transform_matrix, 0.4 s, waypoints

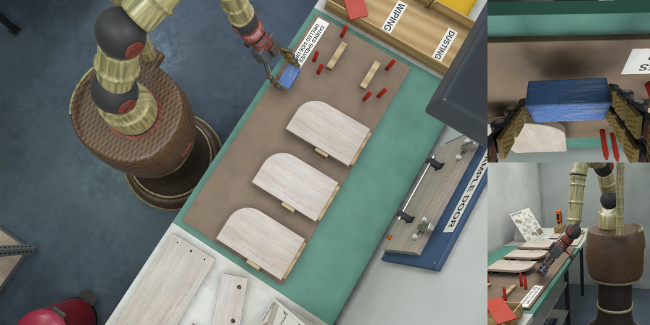R 384 416 75, 64 -1 -77, 2 100 0, 89. Base. Camera 534 -159 1417, -9 16 -98, 87 49 0
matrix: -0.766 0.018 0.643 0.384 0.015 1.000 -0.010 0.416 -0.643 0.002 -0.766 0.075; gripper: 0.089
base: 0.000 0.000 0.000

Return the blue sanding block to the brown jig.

matrix: -0.766 0.000 0.642 0.378 0.000 1.000 0.000 0.419 -0.642 0.000 -0.766 0.042; gripper: 0.112
